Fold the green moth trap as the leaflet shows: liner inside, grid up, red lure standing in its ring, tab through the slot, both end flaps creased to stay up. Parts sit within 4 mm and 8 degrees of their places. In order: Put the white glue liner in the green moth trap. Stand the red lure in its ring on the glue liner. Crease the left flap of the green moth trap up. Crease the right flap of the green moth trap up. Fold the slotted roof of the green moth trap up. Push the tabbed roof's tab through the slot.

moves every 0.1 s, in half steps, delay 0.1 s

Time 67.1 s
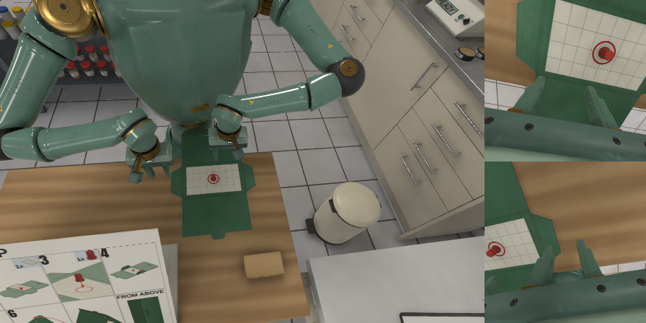C557 R455669343506600501401506487035e377620336 L502674365500600500401500486060e569596376

R531552505500500500500 L502538505
R513546501 L499526502
R502534501 L499514502
R499522502 L500506500
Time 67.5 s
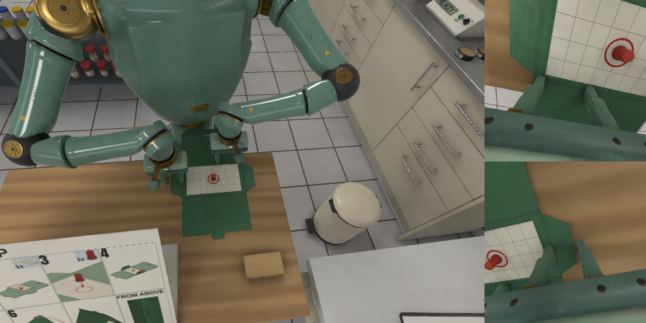C557 R461680344505600501401505487035e386628337 L502680366500600500401500485060e569601378

R499512502
R498506499
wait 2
R504506502
R507504503500500500500
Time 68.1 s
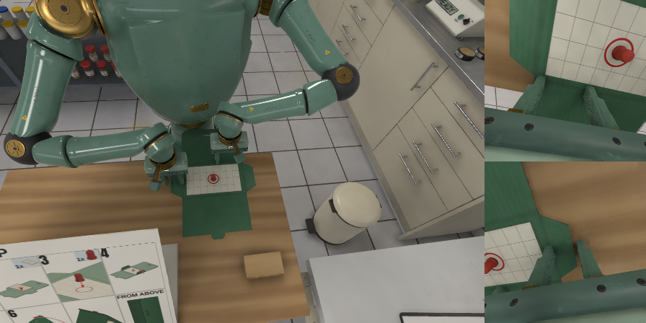C557 R461681344505600500401505487035e386629338 L502680366500600500401500485060e569601378

R509502504
R512502503
R508500501501500498500
R504498502
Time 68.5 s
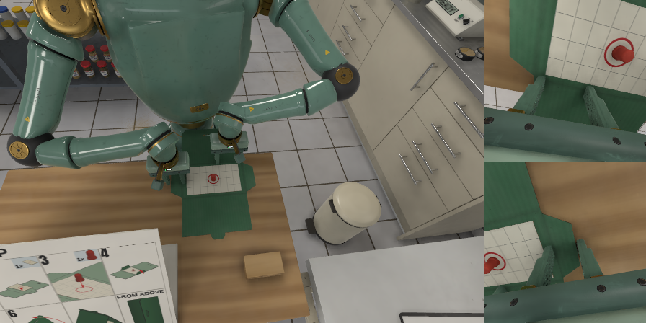C557 R462681345504600500401504487036e388629338 L502680366500600500401500485060e569601378

R500496500
R496498500
R496500500
R500504500
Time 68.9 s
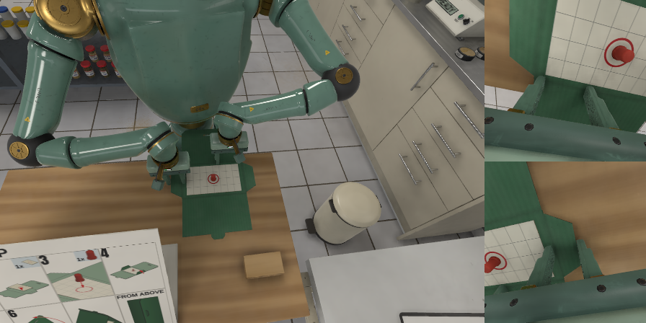C557 R462681345505600500401505487035e387629338 L502680366500600500401500485060e569601378

R503504499
R506502501
hold
R504500500
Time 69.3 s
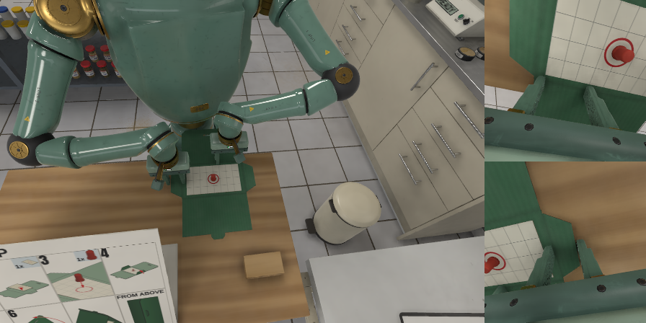C557 R462681345504600500401504487035e388629338 L502680366500600500401500485060e569601378

R503496499500500496500e492504507
R503494499501500492500
R502490501502500490500
R504486502500500489500
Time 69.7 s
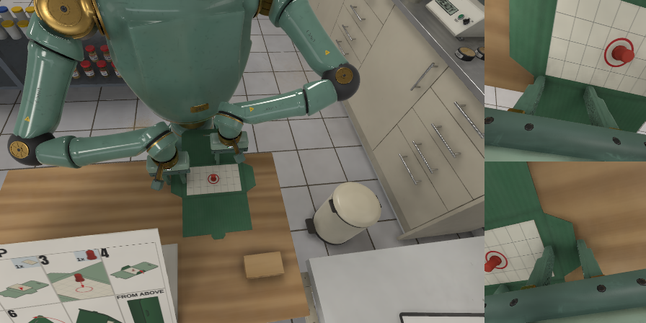C557 R462681345507600501401507487035e387630339 L502680366500600500401500485060e569601378

R504486500500500489500
R506486501502500490500
R506486501502500490500
R506486501502500490500
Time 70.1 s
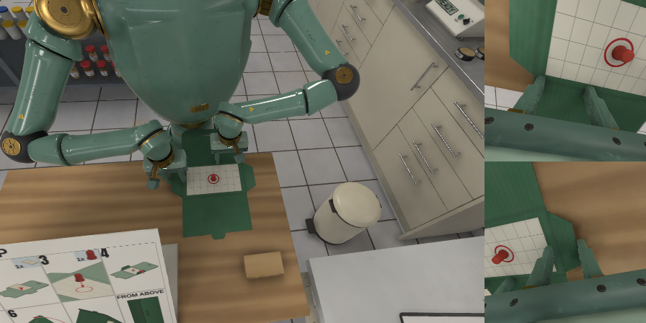C557 R463678345515599502402515487035e382628340 L502680366500600500401500485060e569601378

R505492502
hold
hold
hold
R505494502
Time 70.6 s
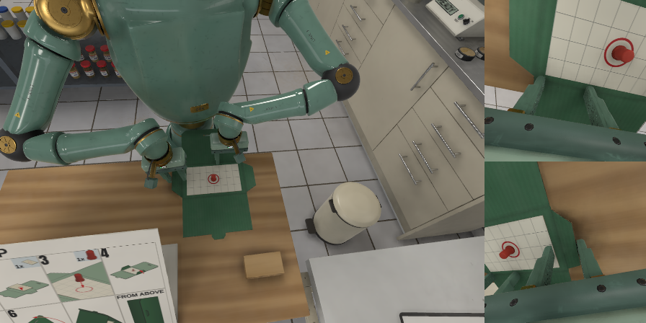C557 R463676345518598502403518487035e382628340 L502680366500600500401500485060e569601378

R510490502501500498500
R514492502
R518496504
R524500504500502496500
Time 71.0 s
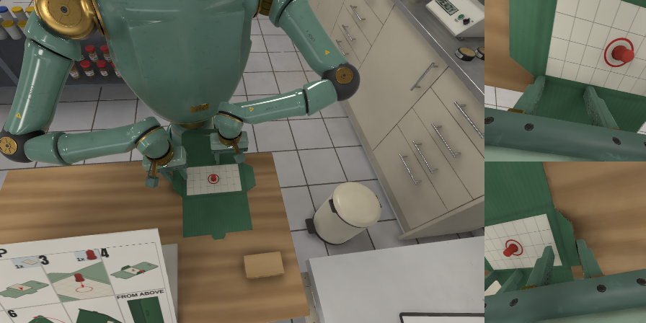C557 R464675345518598503403518487035e383628339 L502680366500600500401500485060e569601378

R527500503
R527502503500500496500
R525502502501500494500
R523504504502500495500
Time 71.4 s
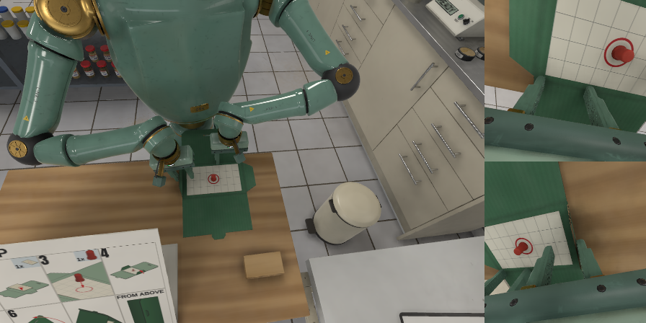C557 R470675346521598502403521487035e388631339 L502680366500600500401500485060e569601378

R519504502500500496500
R514506502500500496500
R512508503501500494500
R510510502
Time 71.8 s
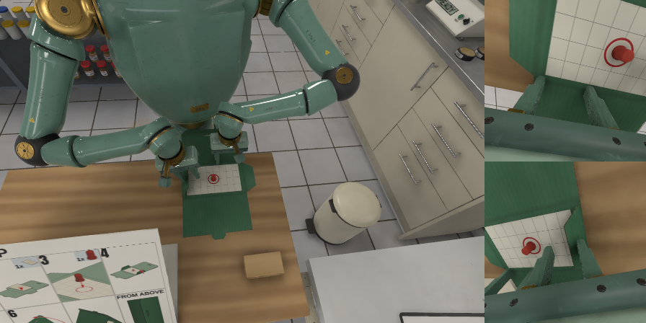C557 R474676346524597503404524487035e389632340 L502680366500600500401500485060e569601378

R508510501
R504510500
R502506501
R500504500
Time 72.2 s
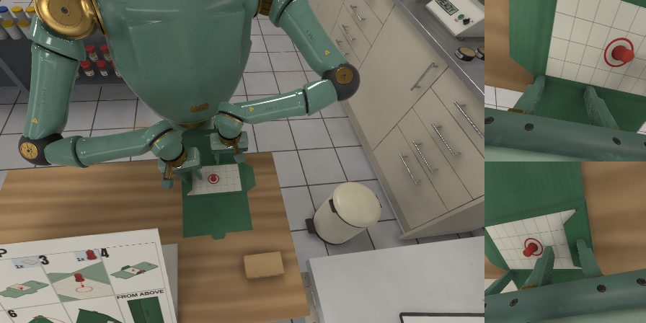C557 R475678346526597503404526487035e390633341 L502680366500600500401500485060e569601378

hold
hold
L515486491499500502495
L531470479499500502485
L550472466500500504500
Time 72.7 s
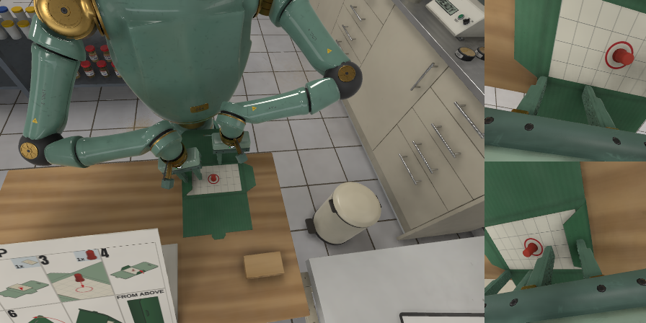C557 R475678346526597503404526487035e390633341 L506677364499600499401499485045e572598380

L565488457499500506491
L570500452499500506500
L563506456500500504500
L539516471
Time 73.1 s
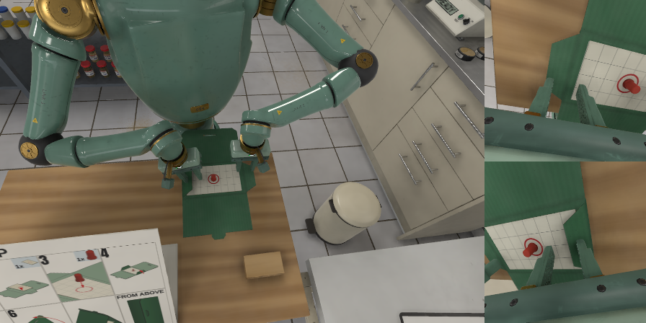C557 R475678346526597503404526487035e390633341 L520677354495600500401495485036e582596387

L515524491
L503522499
L500514500
L500506500
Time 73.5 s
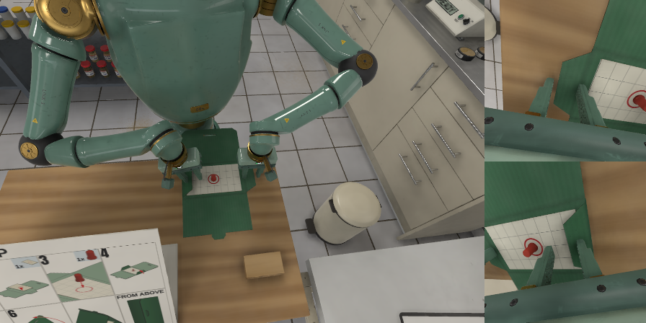C557 R475678346526597503404526487035e390633341 L522680353494600500401494485036e582598388

hold
hold
L494504499
L490504498
L488504497
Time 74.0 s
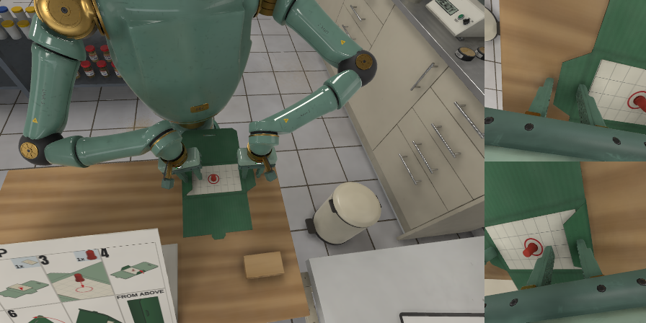C557 R475678346526597503404526487035e390633341 L522681353495600499401495485037e581598388

L486502498499500502500
R500504500 L490500498
L496498500
L500498500
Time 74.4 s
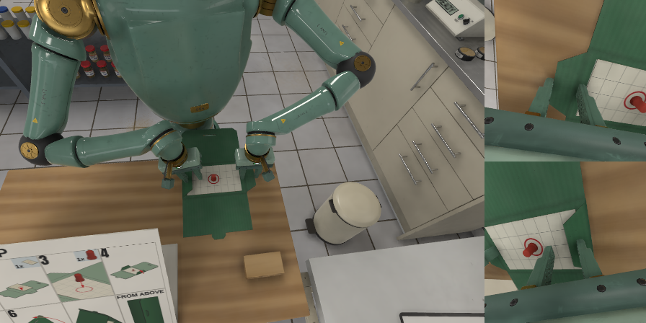C557 R475678347526597503404526487035e390633341 L520681352496600499401496484036e580599387

L502498501
L502502501
L500504500
L498504499
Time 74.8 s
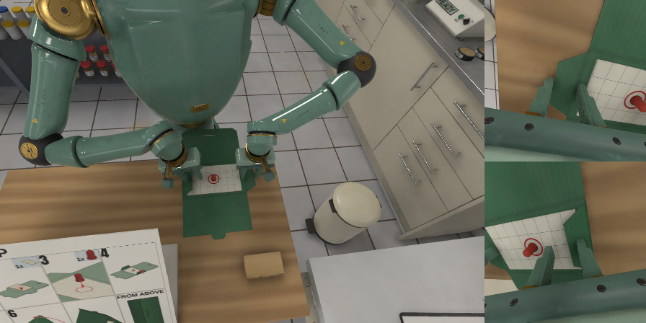C557 R475678346526597503404526487035e390633341 L520681352495600499401495485036e581599387

L494504499
L494502499
L496500500
L496498500500500504500
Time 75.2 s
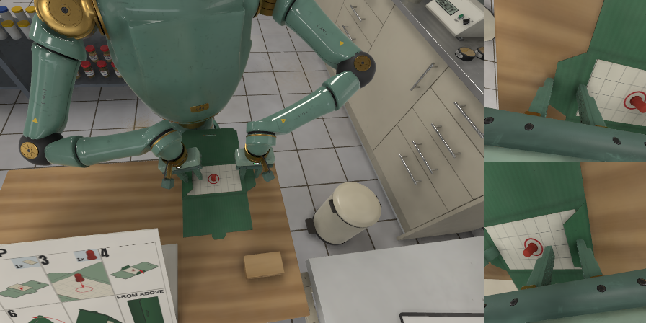C557 R475678347526597503404526487035e390633341 L520681352496600499401496484036e580599387

L496494500499500508500
L496490500498500510500
L494486499498500510500
L494486499500500511500
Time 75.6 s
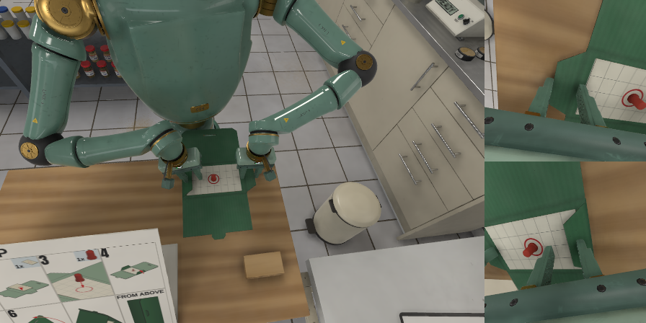C557 R475678346526597503404526487035e390633341 L520680352492600498402492485036e582599389

L492486499500500511500
L491486500498500510500
L494488499498500510500
hold
